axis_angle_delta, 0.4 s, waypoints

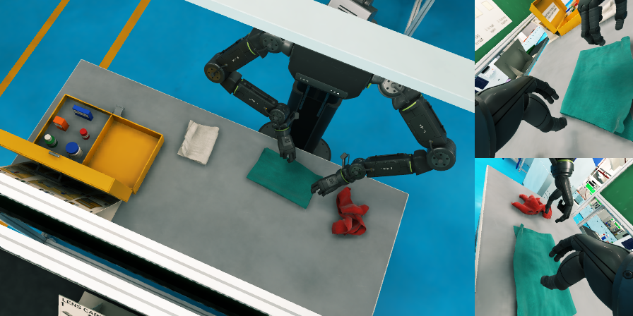R 254 -15 106, 8 8 -99, 70 71 11, 37, tips 13 15 105, 20 64 105, 5 64 105, -8 34 56, -18 33 50. L 338 158 105, 8 -9 -99, -68 72 -12, 36, tips 13 -15 104, 20 -63 105, 5 -64 106, -8 -34 56, -18 -33 50. Base. Camera 1051 -12 1894, -36 -10 -93, -40 92 6

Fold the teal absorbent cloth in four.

right position: 2.1 9.6 -1.3; rotation: -0.12 0.07 0.99 31.4; gripper: 3.5; thumb: 0.0 0.2 0.0; index: -0.1 -0.1 0.0; middle: 0.0 -0.1 0.0; ring: 0.0 0.0 0.0; little: 0.0 0.0 0.0
left position: 4.3 -2.9 -1.1; rotation: 0.13 0.06 -0.99 30.6; gripper: 3.6; thumb: 0.0 -0.1 0.0; index: 0.0 0.0 0.0; middle: 0.0 0.2 0.0; ring: 0.0 0.1 0.0; little: 0.1 0.0 0.0
